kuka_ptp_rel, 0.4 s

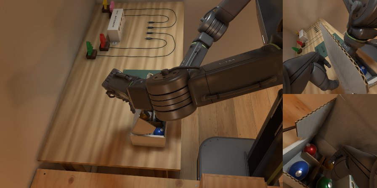R joints 30 4 -75 74 -7 -70 81, 459 54 77, 1 0 -100, 100 -7 1, 9, tips 12 24 104, 13 55 105, 5 37 62, -9 34 55, -18 33 50. L joints 84 22 -122 71 121 -43 -51, 517 88 187, -12 25 -96, -6 96 26, 25, tips 12 -13 104, 12 -66 105, 5 -37 62, -8 -34 56, -18 -33 50. Torso joints 933. Base. Camera 344 646 983, 15 -61 -78, -99 -12 -10

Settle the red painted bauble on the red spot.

R: PTP_REL {A1 0.09, A2 0.75, A3 -0.11, A4 1.26, A5 0.74, A6 0.67, A7 -1.10}
L: GRIP(25.3)
